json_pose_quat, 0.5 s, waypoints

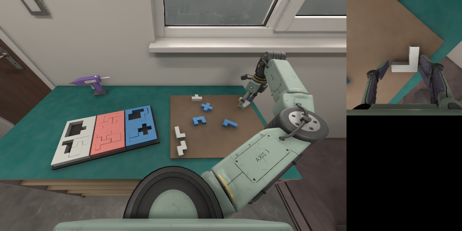R 741 -430 39, 0 0 -100, 58 -81 0, 75. Base. Head 0 50. Camera 233 0 517, 64 0 -77, 0 -100 0
{"arm": {"position": [0.741, -0.430, 0.039], "rotation": [0.000, -0.952, -0.306, 0.001], "gripper": 0.075}, "base": [0.000, 0.000, 0.000], "head": [0.001, 0.875]}

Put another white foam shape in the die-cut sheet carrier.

{"arm": {"gripper": 0.049}, "head": [0.003, 0.873]}
